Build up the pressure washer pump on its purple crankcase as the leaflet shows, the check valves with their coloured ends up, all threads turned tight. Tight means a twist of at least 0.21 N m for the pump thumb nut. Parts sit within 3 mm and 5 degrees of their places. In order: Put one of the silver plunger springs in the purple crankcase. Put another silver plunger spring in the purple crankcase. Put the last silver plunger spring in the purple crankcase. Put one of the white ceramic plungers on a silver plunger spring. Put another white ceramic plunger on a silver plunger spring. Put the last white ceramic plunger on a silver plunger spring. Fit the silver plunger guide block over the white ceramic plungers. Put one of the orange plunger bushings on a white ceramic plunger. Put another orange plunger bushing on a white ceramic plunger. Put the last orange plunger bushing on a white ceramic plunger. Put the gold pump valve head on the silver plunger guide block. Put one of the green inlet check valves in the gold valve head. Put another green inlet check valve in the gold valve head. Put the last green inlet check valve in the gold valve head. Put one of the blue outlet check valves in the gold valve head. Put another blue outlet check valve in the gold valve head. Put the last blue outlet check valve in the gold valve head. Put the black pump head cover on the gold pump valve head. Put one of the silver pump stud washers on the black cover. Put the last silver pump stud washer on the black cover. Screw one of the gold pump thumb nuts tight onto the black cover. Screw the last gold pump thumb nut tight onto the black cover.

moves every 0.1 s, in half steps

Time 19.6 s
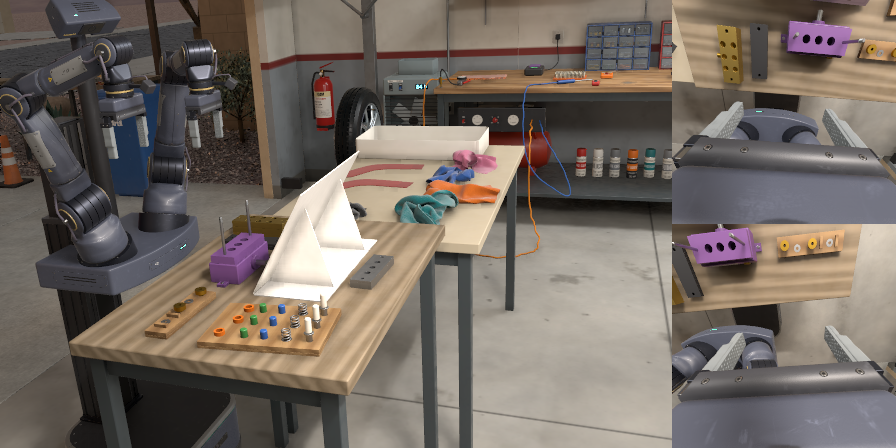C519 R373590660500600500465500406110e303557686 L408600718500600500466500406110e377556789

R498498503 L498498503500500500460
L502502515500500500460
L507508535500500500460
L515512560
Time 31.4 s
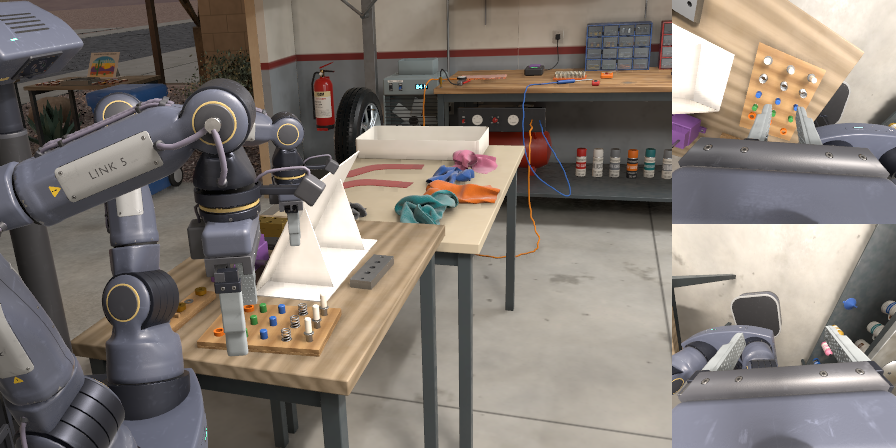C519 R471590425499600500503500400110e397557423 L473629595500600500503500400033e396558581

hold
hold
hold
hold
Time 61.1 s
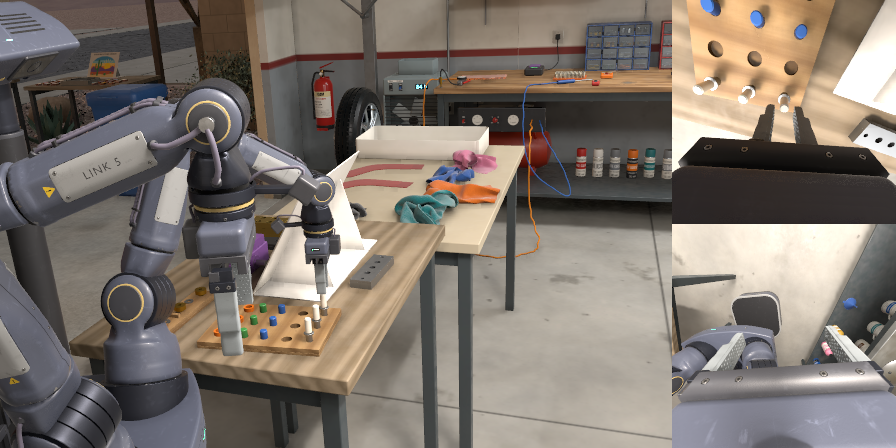C519 R470590426500600500503500400110e396557423 L484663607500600500510500600025e427560575

L501530498
L499522497
L499514497
hold
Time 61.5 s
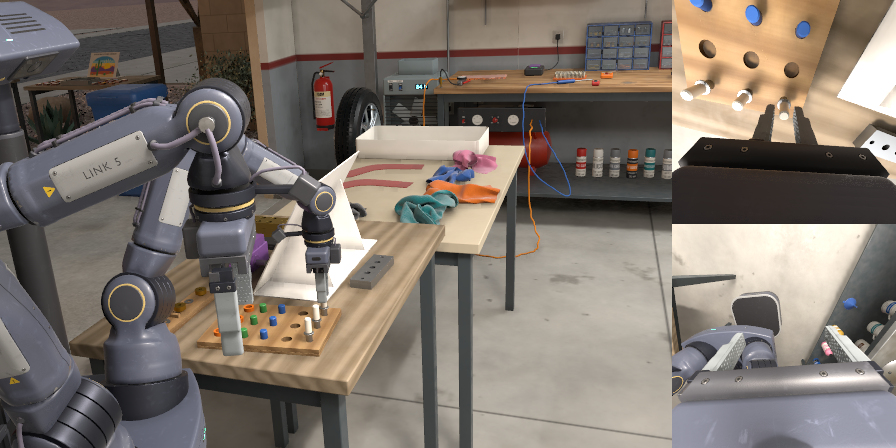C519 R470590426500600500503500400110e396557423 L484668607500600500510500600025e430561575

hold
L501500498500500500475
hold
hold
hold
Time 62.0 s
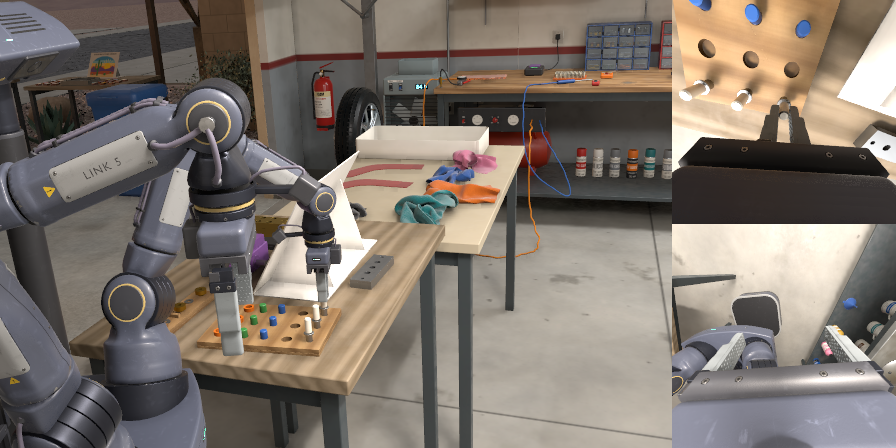C519 R470590426500600500503500400110e396557423 L484668607500600500510500600013e431561575

hold
hold
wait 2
L499476497
L496450500
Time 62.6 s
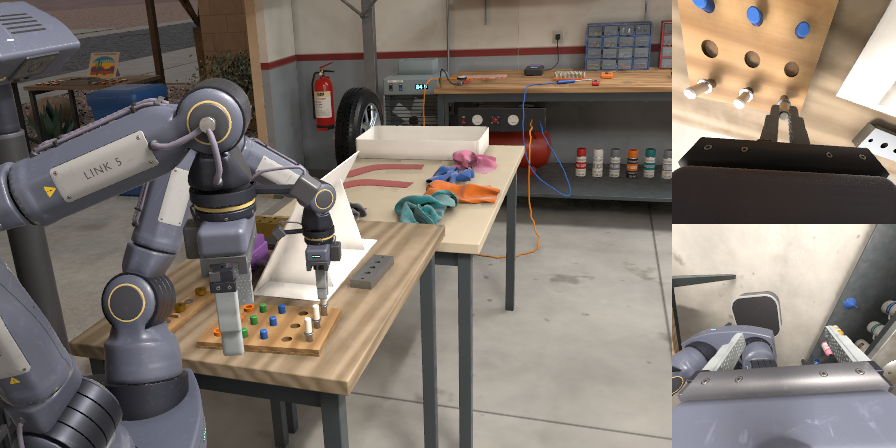C519 R470590426500600500503500400110e396557423 L484665607500600500510500600012e429561575

L482426503
L463414508
L438412519
L422424530
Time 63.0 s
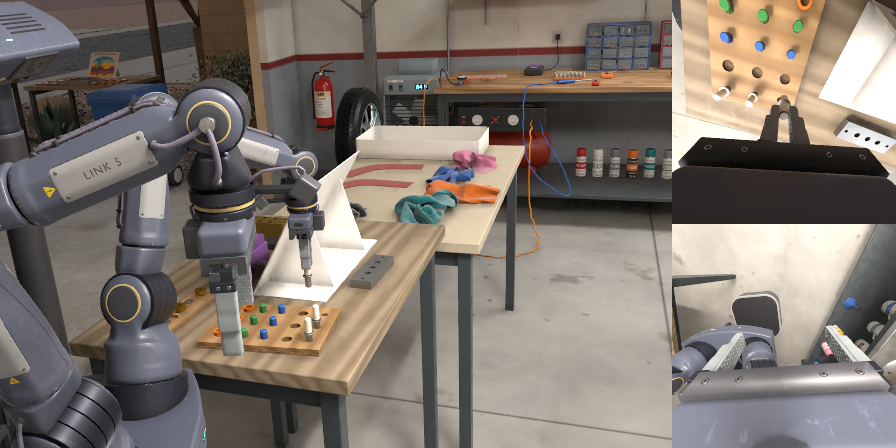C519 R470590426500600500503500400110e397557423 L474647610500600501510499600012e413557577

L410436546
L410450558
L415464575
L425474586
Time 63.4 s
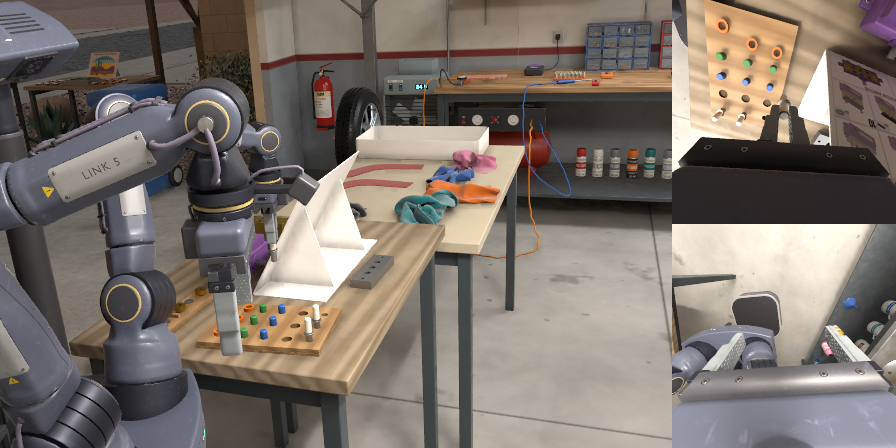C519 R470590426500600500503500400110e397557423 L455637624500600500510500600012e394558580

L434480598
L444488602
L453496607
L459500611
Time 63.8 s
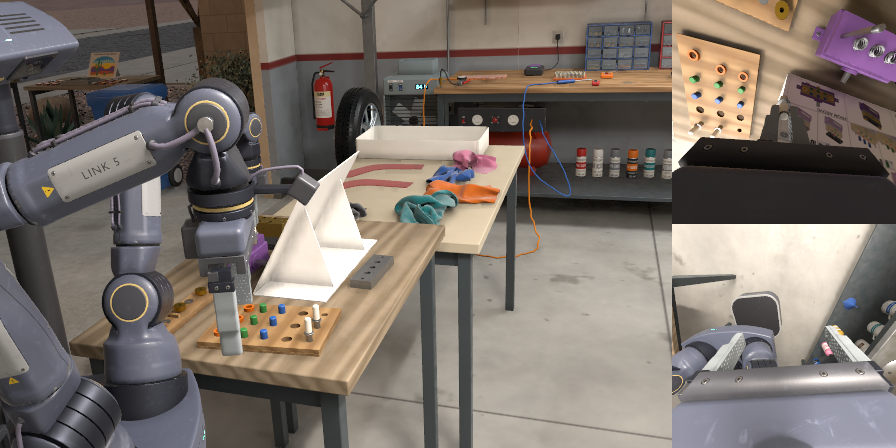C519 R470590426500600500503500400110e396557423 L443635647500600500510500600012e404557579

L463504613
L462510615
L461518612
L459522608
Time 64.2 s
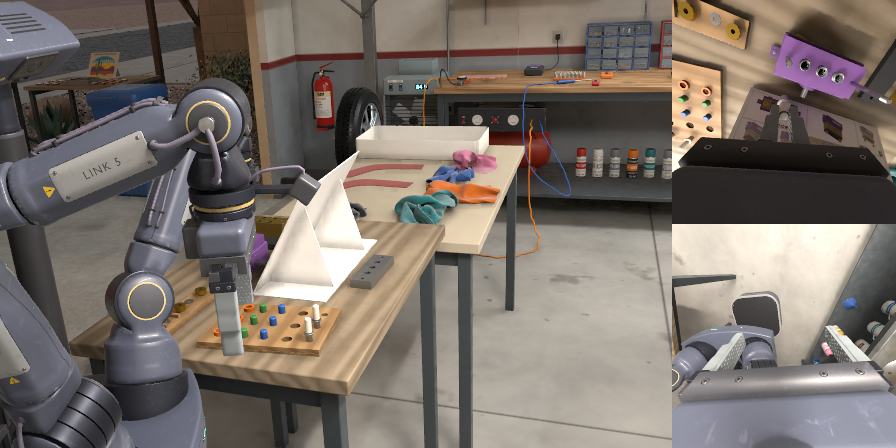C519 R470590426500600500503500400110e396557423 L434638672500600500510500600012e427568592

L458528594
L459532576
L470532550
L482526526
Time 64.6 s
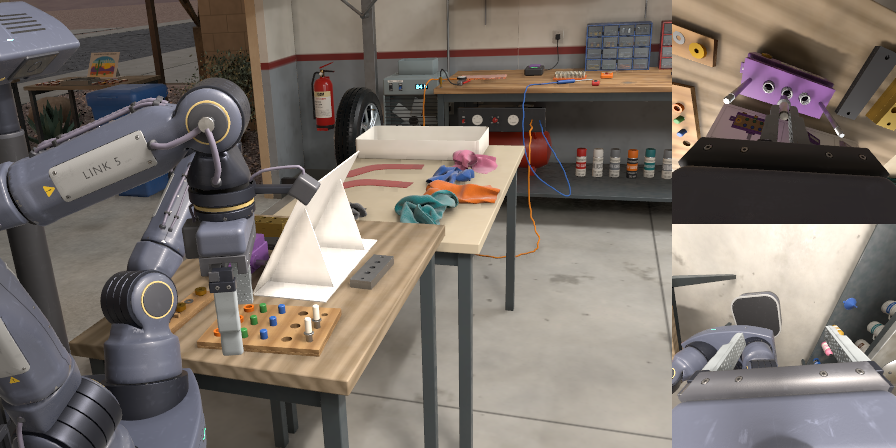C519 R470590426500600500503500400110e396557423 L426645687500600500510500600012e429581608

L492514509
L499502502500500500500
hold
hold
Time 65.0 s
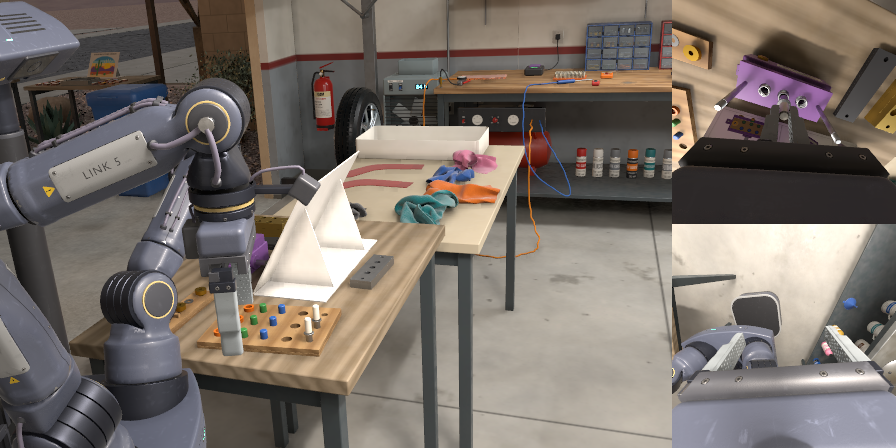C519 R470590426500600500503500400110e396557423 L426646688500600500510500600012e429583610

L500500496
hold
L502502497
L501506498
